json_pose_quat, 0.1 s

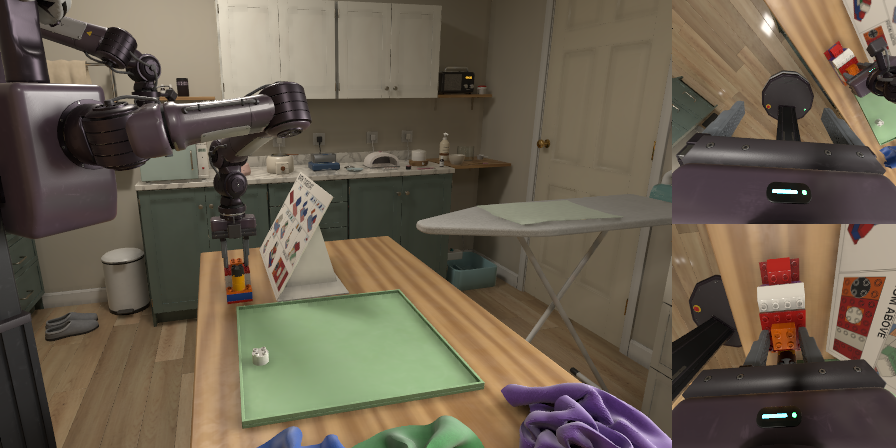R 402 -171 88, 0 0 -100, 71 -70 0, 40. L 371 66 369, 0 0 -100, 0 -100 0, 110. Base. Camera -440 -956 497, 84 48 -27, 49 -87 -1
{"right": {"position": [0.402, -0.171, 0.088], "rotation": [0.000, 0.923, 0.386, -0.001], "gripper": 0.040}, "left": {"position": [0.371, 0.066, 0.369], "rotation": [0.001, -1.000, 0.000, 0.001], "gripper": 0.110}, "base": [0.000, 0.000, 0.000]}

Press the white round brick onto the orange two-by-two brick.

{"right": {"position": [0.402, -0.171, 0.092], "rotation": [0.000, 0.923, 0.386, 0.000], "gripper": 0.045}, "left": {"position": [0.370, 0.066, 0.370], "rotation": [0.000, -1.000, 0.000, 0.001]}}
